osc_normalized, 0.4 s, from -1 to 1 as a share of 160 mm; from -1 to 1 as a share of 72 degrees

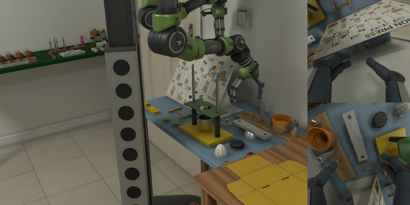R 374 -13 157, -2 -5 -100, -96 -29 3, 96, tips 0 -57 145, 12 56 146, -12 56 146. L 304 351 342, 0 0 -100, -7 100 0, 32, tips 0 25 146, 12 -24 146, -12 -24 146. Base. Camera 59 -1466 732, -5 93 -37, 100 2 -7

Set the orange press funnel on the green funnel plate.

[0.586, -0.064, -0.104, 0.022, -0.005, -0.115, -0.52, 0.000, 0.000, 0.000, 0.000, 0.000, 0.000, 0.000, 0.000, 0.000, 0.002, 0.002, -0.001, 0.000, 0.000, 0.000, 0.49, 0.000, 0.000, 0.000, 0.000, 0.000, 0.000, 0.000, 0.000, 0.000, 0.000, 0.000, 0.000]
